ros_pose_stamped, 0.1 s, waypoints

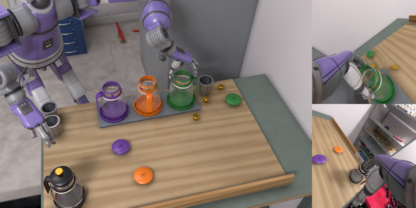R 531 -298 248, 0 0 -100, 100 0 0, 96, tips 15 -10 124, 24 104 125, 6 104 125, -10 40 66. L 610 303 180, 1 -1 -100, -53 -85 0, 88, tips 15 5 124, 24 -98 125, 6 -99 125, -10 -40 66. Base. Camera 1281 -475 1125, -49 46 -74, 68 73 0
right_pose: {position: {x: 0.5307, y: -0.2976, z: 0.2484}, orientation: {x: 0.708, y: 0.706, z: 0.000, w: 0.000}}
right_gripper: {position: 0.0960}
right_thumb: {thumb_x: 0.0152, thumb_y: -0.0099, thumb_z: 0.1237}
right_index: {index_x: 0.0243, index_y: 0.1040, index_z: 0.1249}
right_middle: {middle_x: 0.0063, middle_y: 0.1038, middle_z: 0.1254}
right_ring: {ring_x: -0.0103, ring_y: 0.0401, ring_z: 0.0658}
left_pose: {position: {x: 0.6100, y: 0.3034, z: 0.1801}, orientation: {x: 0.961, y: -0.278, z: 0.004, w: 0.002}}
left_gripper: {position: 0.0884}
left_thumb: {thumb_x: 0.0150, thumb_y: 0.0049, thumb_z: 0.1242}
left_index: {index_x: 0.0237, index_y: -0.0983, index_z: 0.1254}
left_middle: {middle_x: 0.0059, middle_y: -0.0987, middle_z: 0.1255}
left_ring: {ring_x: -0.0098, ring_y: -0.0405, ring_z: 0.0660}
base: {forward: 0.0000, left: 0.0000, turn_left: 0.000}

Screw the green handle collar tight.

right_pose: {position: {x: 0.5310, y: -0.2973, z: 0.2482}, orientation: {x: 0.708, y: 0.706, z: 0.001, w: 0.000}}
right_thumb: {thumb_x: 0.0153, thumb_y: -0.0101, thumb_z: 0.1241}
right_index: {index_x: 0.0243, index_y: 0.1041, index_z: 0.1252}
right_middle: {middle_x: 0.0063, middle_y: 0.1036, middle_z: 0.1254}
right_ring: {ring_x: -0.0103, ring_y: 0.0398, ring_z: 0.0655}
left_pose: {position: {x: 0.6092, y: 0.3028, z: 0.1741}, orientation: {x: 0.979, y: -0.206, z: 0.000, w: -0.001}}
left_gripper: {position: 0.0886}
left_thumb: {thumb_x: 0.0149, thumb_y: 0.0049, thumb_z: 0.1242}
left_middle: {middle_x: 0.0059, middle_y: -0.0985, middle_z: 0.1255}
left_ring: {ring_x: -0.0098, ring_y: -0.0405, ring_z: 0.0661}
base: {forward: 0.0001, left: -0.0002, turn_left: 0.000}
